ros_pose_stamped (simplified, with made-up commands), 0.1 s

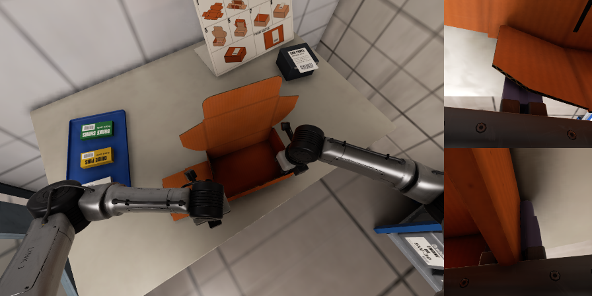R 421 -241 29, 0 0 -100, 26 -97 0, 9. L 302 15 43, 0 0 -100, 27 -96 0, 0. Base. Head -6 66. Camera 220 -7 677, 41 -4 -91, -11 -99 0
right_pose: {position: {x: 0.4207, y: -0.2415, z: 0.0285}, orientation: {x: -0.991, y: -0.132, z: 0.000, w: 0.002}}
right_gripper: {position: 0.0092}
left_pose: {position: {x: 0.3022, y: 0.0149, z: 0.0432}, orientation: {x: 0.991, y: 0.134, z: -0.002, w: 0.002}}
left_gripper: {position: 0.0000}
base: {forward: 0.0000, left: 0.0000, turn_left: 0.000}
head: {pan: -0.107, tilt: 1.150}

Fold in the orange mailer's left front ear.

right_pose: {position: {x: 0.4186, y: -0.2412, z: 0.0115}, orientation: {x: -0.992, y: -0.128, z: 0.001, w: 0.000}}
right_gripper: {position: 0.0043}
left_pose: {position: {x: 0.3228, y: 0.0288, z: 0.0432}, orientation: {x: 0.991, y: 0.134, z: -0.001, w: 0.002}}
